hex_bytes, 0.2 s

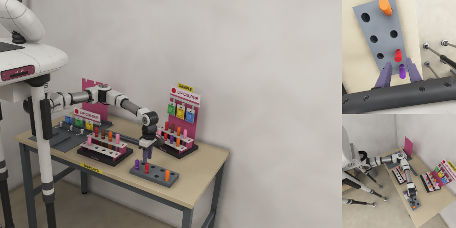R -53 840 1395, -1 100 0, -44 0 -90, 35. Base. Camera 948, 3 39 92, 100 -8 0

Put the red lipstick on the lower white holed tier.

80B803859800800800AF6800800800
